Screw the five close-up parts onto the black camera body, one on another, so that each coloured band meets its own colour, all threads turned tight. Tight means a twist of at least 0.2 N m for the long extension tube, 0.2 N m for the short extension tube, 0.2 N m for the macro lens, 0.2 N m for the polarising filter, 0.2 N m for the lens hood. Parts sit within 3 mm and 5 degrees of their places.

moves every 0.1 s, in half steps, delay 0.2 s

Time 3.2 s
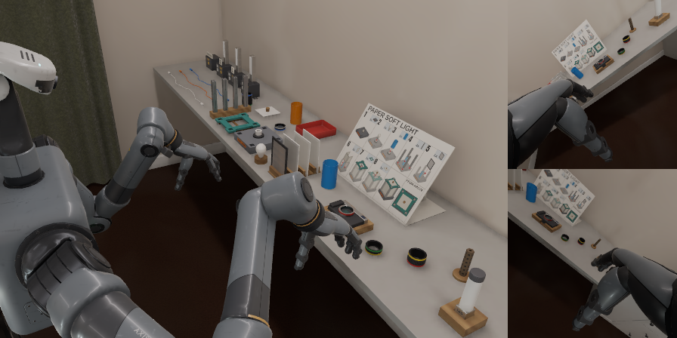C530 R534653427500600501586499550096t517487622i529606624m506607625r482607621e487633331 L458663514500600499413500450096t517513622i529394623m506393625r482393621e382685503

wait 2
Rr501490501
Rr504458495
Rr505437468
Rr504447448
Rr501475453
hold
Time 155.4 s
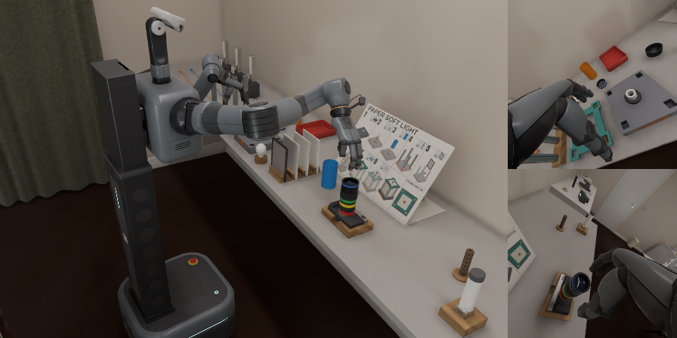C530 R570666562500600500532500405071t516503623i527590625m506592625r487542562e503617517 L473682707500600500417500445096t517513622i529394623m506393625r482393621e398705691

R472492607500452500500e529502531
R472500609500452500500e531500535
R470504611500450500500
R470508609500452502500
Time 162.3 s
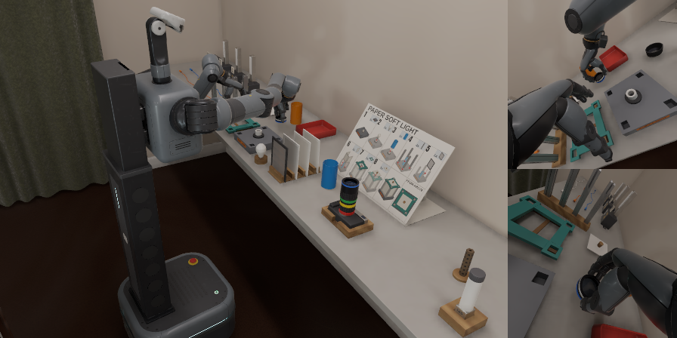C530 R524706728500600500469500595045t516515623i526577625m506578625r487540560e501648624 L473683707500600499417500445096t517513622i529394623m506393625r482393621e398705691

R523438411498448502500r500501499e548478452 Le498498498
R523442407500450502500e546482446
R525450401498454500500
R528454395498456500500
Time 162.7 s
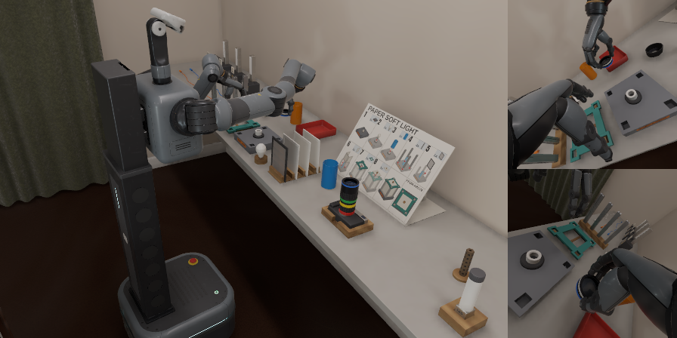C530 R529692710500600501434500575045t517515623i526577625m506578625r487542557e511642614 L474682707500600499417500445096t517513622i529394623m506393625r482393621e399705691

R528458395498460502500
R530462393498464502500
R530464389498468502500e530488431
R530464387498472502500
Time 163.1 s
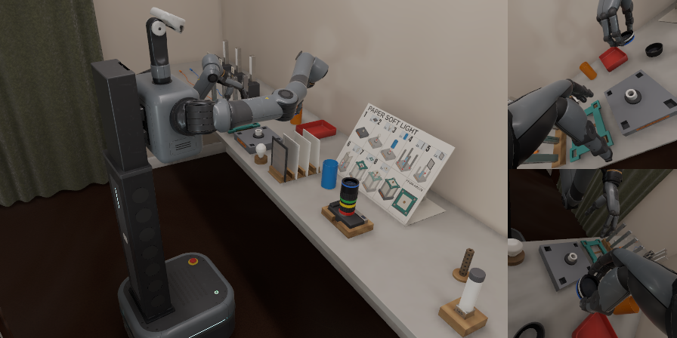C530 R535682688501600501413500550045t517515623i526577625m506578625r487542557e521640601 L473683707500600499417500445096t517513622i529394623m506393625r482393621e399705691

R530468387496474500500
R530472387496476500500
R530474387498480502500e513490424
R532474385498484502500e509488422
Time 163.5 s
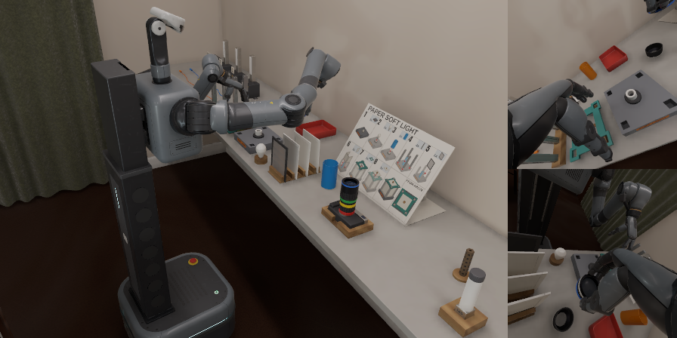C530 R541674664501600501405500530045t517515623i526577625m506578625r487542557e527638584 L473683707500600499417500445096t517513622i529394623m506393625r482393621e398705691

R532476383498486500500e505486422
R532478385498488500500e497470420
R530482385498490500500e493470422
R530482385498492500500e490482430
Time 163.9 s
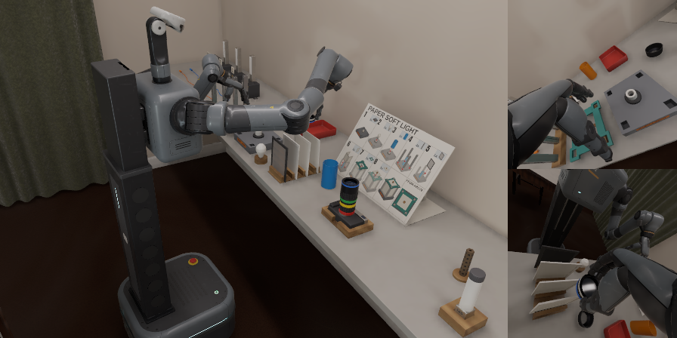C530 R548668639501600502402500518045t517515623i526577625m506578625r487542557e528636567 L474682707500600499417500445096t517513622i529394623m506393625r482393621e398705691

R532484385498494502500e482474429
R532486385498494502500e480468435
R532488383498496500500e474454439
R530490383498498500500e470442447
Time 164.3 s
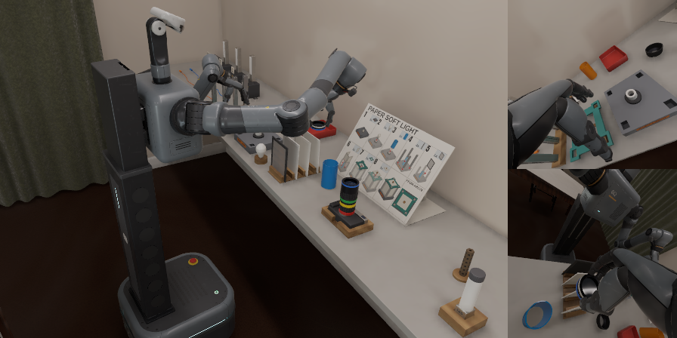C530 R556664610500600501401500511045t517516623i526577625m506578625r487542557e524628546 L474682707500600499417500445096t517513622i529394623m506393625r482393621e398705691

R532490385498498500500e464438455
R532494387t501520496r500501499e465440467
R532498387e469446477
R532502385500500498500e474454485
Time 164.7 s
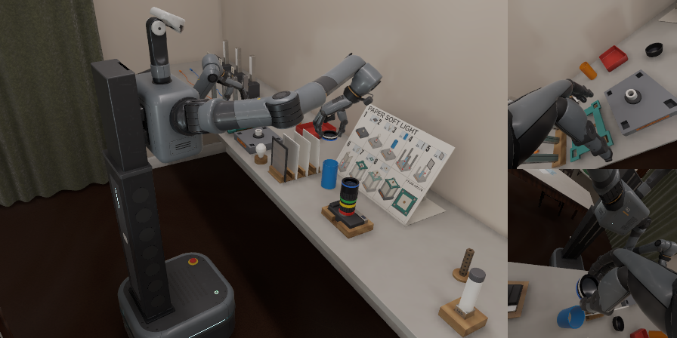C530 R562663588500600501400500509045t517516623i526577625m506578625r487542557e519618538 L473682707500600499417500445096t517513622i529394623m506393625r482393621e398705691

R532510385e480464493
R530516391e490476502
R525526407e498496500
R520534427
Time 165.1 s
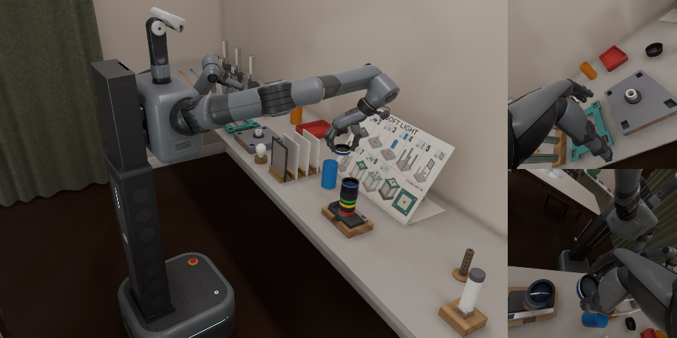C530 R570664559500600502400500509045t516515623i526577625m506578625r486543556e513607534 L473682707500600500417500445096t517513622i529394623m506393625r482393621e398705691

R514536450
R509530472
R504516490
R500504498
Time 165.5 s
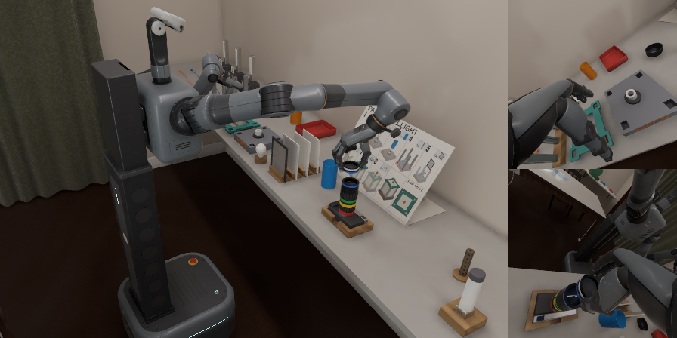C530 R573670548500600501400500509045t516515623i526577625m506578625r486543556e513609533 L474682707500600500417500445096t517513622i529394623m506393625r482393621e399705691

hold
hold
R502514500
R506526500
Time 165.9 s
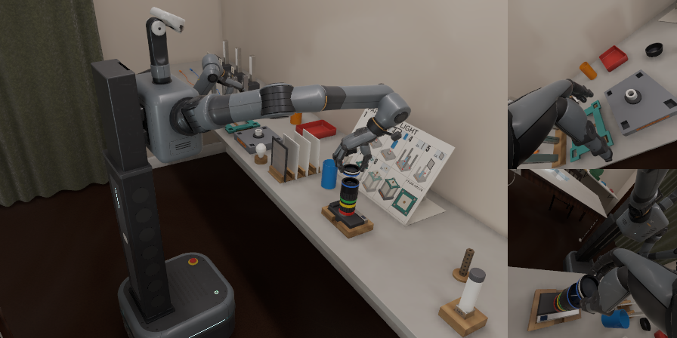C530 R573672547500600500400500509045t516515623i526577625m506578625r486543556e514610534 L473683707500600499417500445096t517513622i529394623m506393625r482393621e399705691

R506530500
R502528500
R498522500
R498516500
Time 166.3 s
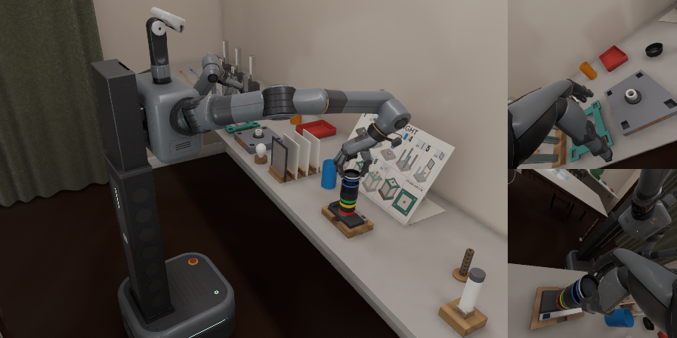C530 R574677547500600500400500509045t516515623i526577625m506578625r486543556e515611535 L474683707500600499417500445096t517513622i529394623m506393625r482393621e398705691

R500508500500506500500
R500504500500516500500t503520497
R500504500500534500500
R502504500500554500500
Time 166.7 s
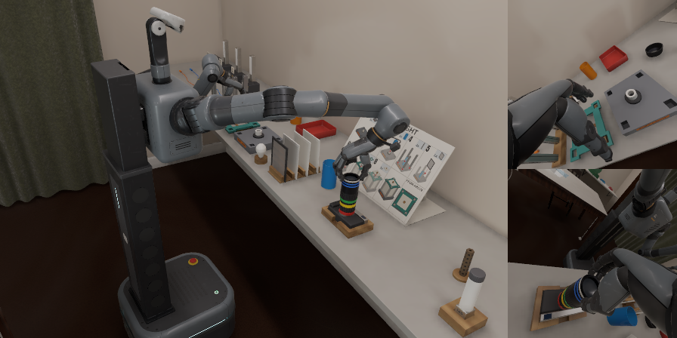C530 R573680547500600500401500514045t516515623i526576624m506578624r486543556e515613534 L473683707500600499417500445096t517513622i529394623m506393625r482393621e398705691

R502504500500576500500
R502504500502594500500
R502504498502600500500
R502504498502602502500
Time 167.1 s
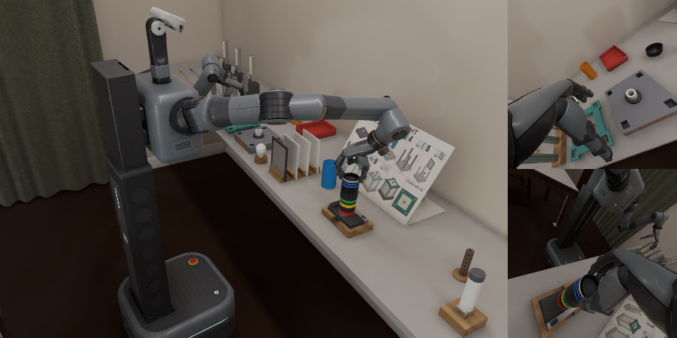C530 R573680548500600499423501563045t517516623i526577624m506578624r486543556e511613527 L473683707500600499417500445096t517513622i529394623m506393625r482393621e398705691

R502504498502602502500
R502506498502602502500
R504506496502602502500
R504508496500600502500e412534441
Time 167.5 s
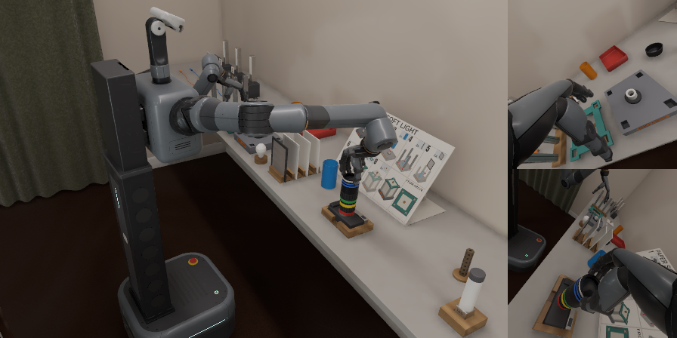C530 R573680548500600499489501599045t517516623i526577624m506578624r486543556e495616511 L473683707500600499417500445096t517513622i529394623m506393625r482393621e398705691

R502508496500600500500
R502510494500598500500
R504510492500592500500
R504510492500586500500e454492488
